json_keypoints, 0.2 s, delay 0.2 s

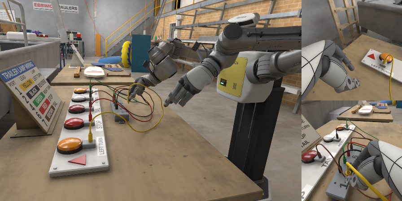R 731 81 108, 59 0 -80, 1 -100 0, 2, tips 16 38 134, 18 63 136, 7 49 68, -11 46 60. L 669 419 189, 45 -39 -80, -65 -76 0, 13, tips 15 -30 135, 16 -71 135, 7 -47 80, -11 -43 71. Base. Camera 909 984 370, -29 -91 -29, -96 28 5
{"right": {"points": [659.5, 80.1, 205.0, 730.7, 91.4, 108.4, 730.9, 69.7, 108.5], "thumb": [16.5, 38.1, 134.3], "index": [17.6, 63.0, 135.8], "middle": [6.7, 49.0, 68.0], "ring": [-11.2, 46.3, 60.2]}, "left": {"points": [615.1, 465.5, 285.3, 658.9, 406.4, 189.1, 680.1, 431.3, 189.0], "thumb": [15.2, -30.3, 134.7], "index": [16.4, -71.2, 135.4], "middle": [7.0, -47.2, 80.3], "ring": [-10.6, -43.4, 71.3]}, "base": [0.0, 0.0, 0.000]}

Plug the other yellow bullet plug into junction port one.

{"right": {"points": [686.0, 80.7, 197.4, 757.8, 91.8, 101.4, 758.0, 71.8, 101.3], "thumb": [17.5, 52.1, 129.4], "index": [19.4, 48.9, 130.7], "middle": [6.7, 49.1, 68.2], "ring": [-11.2, 45.7, 60.5]}, "left": {"points": [615.0, 465.4, 285.4, 658.8, 406.3, 189.2, 680.0, 431.0, 189.2], "index": [16.1, -71.0, 135.3], "middle": [6.9, -47.4, 80.4], "ring": [-10.7, -43.8, 71.4]}}
